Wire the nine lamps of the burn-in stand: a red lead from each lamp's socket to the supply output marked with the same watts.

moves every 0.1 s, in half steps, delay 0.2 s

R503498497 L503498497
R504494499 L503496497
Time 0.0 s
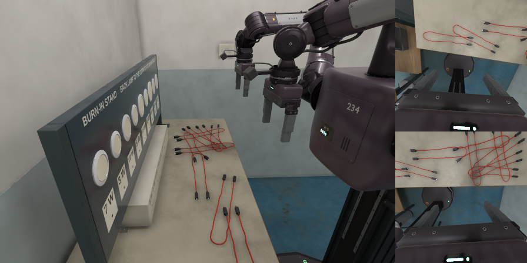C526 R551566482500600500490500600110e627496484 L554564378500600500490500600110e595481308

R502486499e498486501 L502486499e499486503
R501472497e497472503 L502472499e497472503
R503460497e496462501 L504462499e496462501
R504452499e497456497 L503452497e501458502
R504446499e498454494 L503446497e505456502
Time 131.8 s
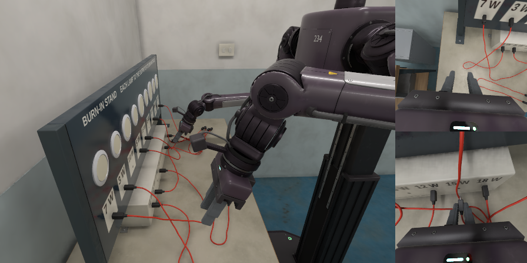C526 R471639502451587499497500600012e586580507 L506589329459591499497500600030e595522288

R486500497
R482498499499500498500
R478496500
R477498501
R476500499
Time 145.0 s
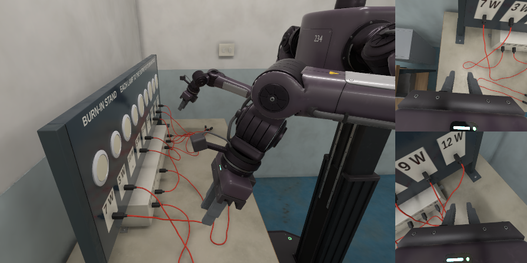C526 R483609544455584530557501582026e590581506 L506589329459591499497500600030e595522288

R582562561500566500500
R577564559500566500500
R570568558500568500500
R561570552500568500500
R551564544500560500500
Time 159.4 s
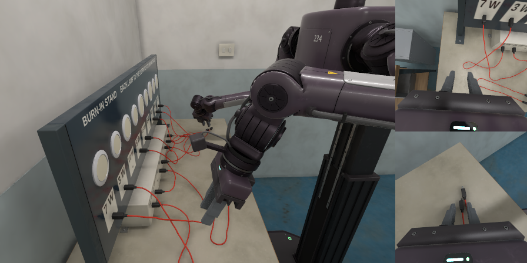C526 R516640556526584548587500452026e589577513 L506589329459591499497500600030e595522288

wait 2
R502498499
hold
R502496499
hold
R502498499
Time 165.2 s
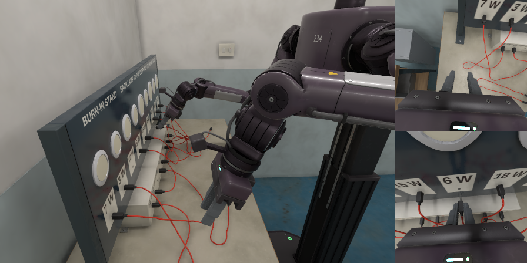C526 R457607479439579498497500600012e575579498 L506589329459591499497500600030e595522288

hold
hold
R491494499
R481492497499500503500
R477494497
R478498499
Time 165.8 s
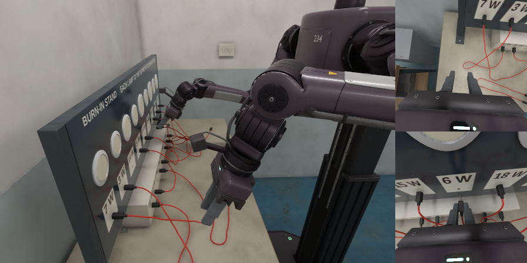C526 R455606479438579498497500600012e573579498 L506589329459591499497500600030e595522288

R476498499
R477498501
R477498501
R473498503
R475498502
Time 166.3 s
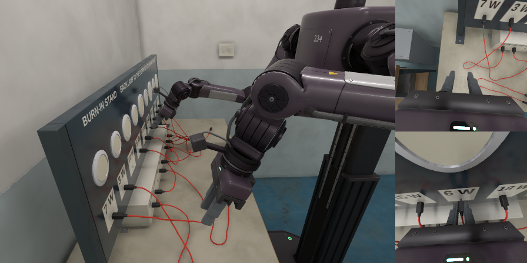C526 R449606478439579498497500600012e567576497 L506589329459591499497500600030e595522288

R486498502
R495498504
R506498504
R508498503
hold
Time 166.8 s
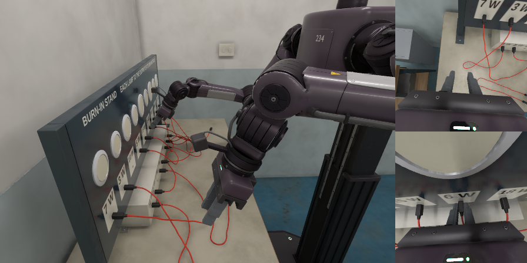C526 R448607478438579498497500600012e567576497 L506589329459591499497500600030e594522288

hold
hold
R505498502500500500514
hold
hold
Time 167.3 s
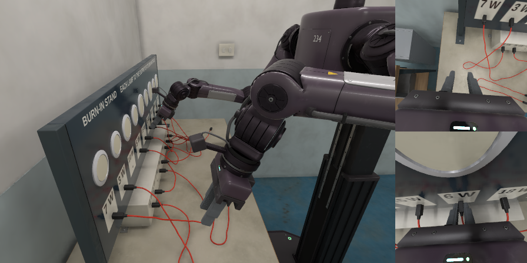C526 R448607478438578498497500600012e568577498 L505589329459591499497500600030e595522288

hold
hold
R503498501
R504496500
R520482502e505502502
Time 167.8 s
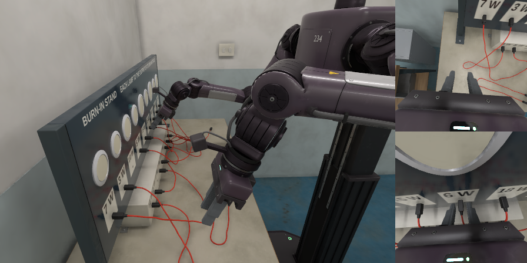C526 R449606478438578498497500600026e568577498 L506589329459591499497500600030e595522288

R541464509500504500500
R568448523500514500500
R591446540499524498500
R598462563498538496500
R596486579498550496500
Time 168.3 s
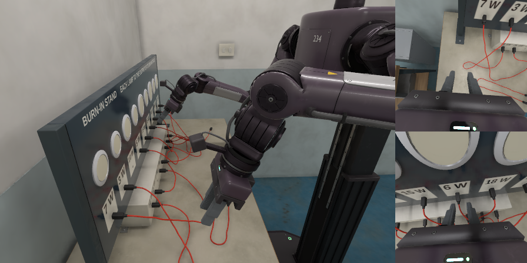C526 R465595485438578506511501599026e577581495 L506589329459591499497500600030e595522288

R592506589500558496500
R586520596500562496500
R580532597498562496500
R577540596498562496500
R573544595499564498500
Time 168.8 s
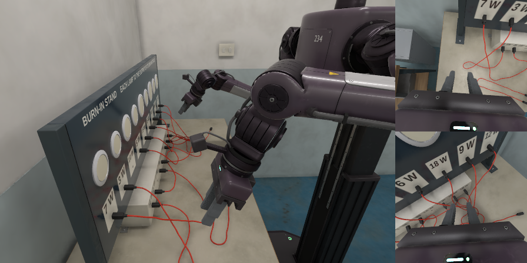C526 R488600509453581536562500579026e596582504 L506589329459591499497500600030e595522288

R570548594499564498500
R568554595497562497500
R565558592497560499500
R562562591499560498500
R559564590497560499500
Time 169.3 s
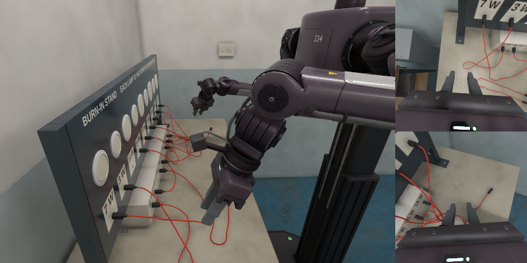C526 R505613532479582553593501536026e605577515 L506589329459591499497500600030e595522288

R556568587497558499500
R552572582497556499500
R544568573498548501500
R534562555498536501500
R522548532498522501500
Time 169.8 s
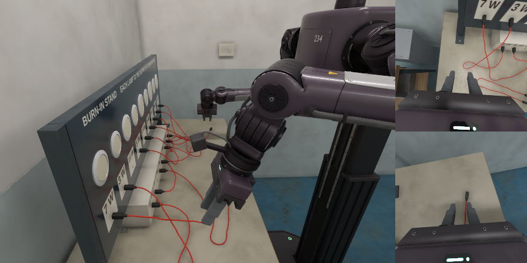C526 R519632556509584554599500483026e604576515 L506589329459591499497500600030e595522288

R513532514500512500500
R504518505
R501508502
hold
hold
